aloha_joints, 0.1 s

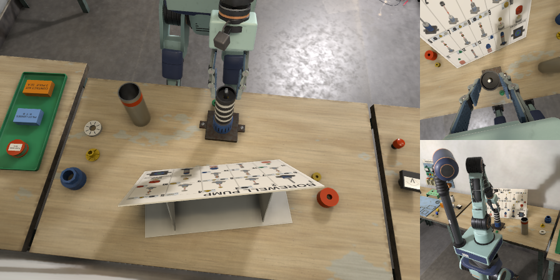R joints -11 6 9 140 -26 17 41, 403 102 202, 34 1 -94, 3 -100 0, 50. Torso joints 367. Base. Camera 799 93 784, -40 -3 -92, -10 99 1
[-0.194, 0.104, 0.155, 2.446, -0.449, 0.288, 0.723, 0.36, 0.367, 0.000, 0.000, 0.000]

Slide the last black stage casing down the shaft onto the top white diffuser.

[-0.190, 0.104, 0.156, 2.446, -0.445, 0.287, 0.715, 0.34, 0.367, 0.000, 0.000, 0.000]
